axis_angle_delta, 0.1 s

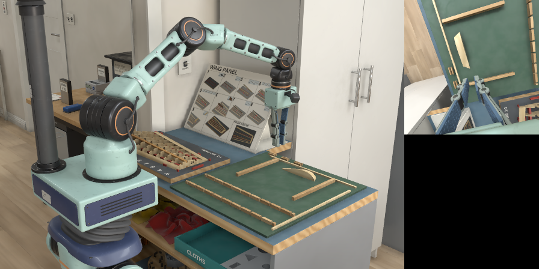R 679 -3 113, 1 0 -100, -100 -1 -1, 17. Base. Camera -592 -1081 701, 62 72 -33, 76 -65 -1

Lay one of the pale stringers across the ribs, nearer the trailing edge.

position: 2.8 -4.4 -0.2; rotation: 0.10 -0.99 -0.08 0.5
base: 0.0 0.0 0.0
